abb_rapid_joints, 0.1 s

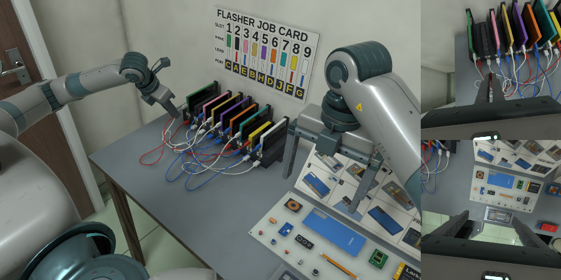R joints 92 57 -62 117 -74 115 -116, 490 -325 287, 0 0 -100, 0 -100 0, 128. L joints 61 47 -53 119 54 -95 53, 650 255 129, 49 -4 -87, -8 -100 0, 8. Torso joints 656. Base. Camera 39 -425 756, 59 50 -64, 64 -77 -1
T_ROB_R: MoveAbsJ [92.0,56.8,-62.1,117.5,-74.4,115.3,-115.6], vmax, fine, tool0;
T_ROB_R: g_MoveTo 128.0;
T_ROB_L: MoveAbsJ [60.7,46.7,-52.8,119.1,54.0,-95.2,53.0], vmax, fine, tool0;
T_ROB_L: g_MoveTo 7.7;
Set_torso [655.6];
Set_base [0.0,0.0,0.0];

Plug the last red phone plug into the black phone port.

T_ROB_L: MoveAbsJ [60.1,44.0,-54.1,110.8,50.6,-90.7,48.8], vmax, fine, tool0;
T_ROB_L: g_MoveTo 0.0;
Set_base [0.1,0.0,0.0];
